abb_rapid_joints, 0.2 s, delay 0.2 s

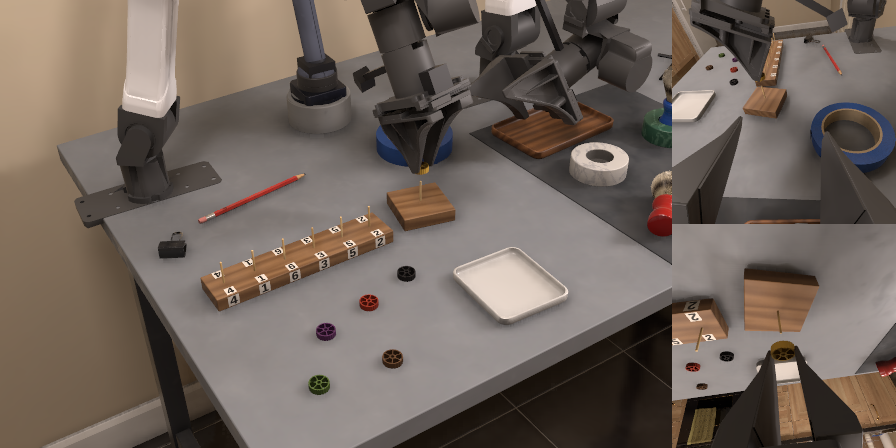R joints 54 13 101 45 106 40, 304 -3 78, 43 11 -90, -19 98 3, 21. L joints -11 -7 155 36 17 65, 234 156 107, 16 -94 -29, -94 -6 -33, 75. Camera 1077 -485 626, -74 34 -58, 45 89 -5
T_ROB_R: MoveAbsJ [53.6,12.8,100.9,45.3,106.2,40.2], vmax, fine, tool0;
T_ROB_R: g_MoveTo 20.5;
T_ROB_L: MoveAbsJ [-10.8,-6.9,155.0,36.5,17.0,65.4], vmax, fine, tool0;
T_ROB_L: g_MoveTo 75.0;

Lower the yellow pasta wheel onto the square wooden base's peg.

T_ROB_R: MoveAbsJ [53.6,15.0,100.8,45.3,106.9,44.3], vmax, fine, tool0;
T_ROB_R: g_MoveTo 18.9;
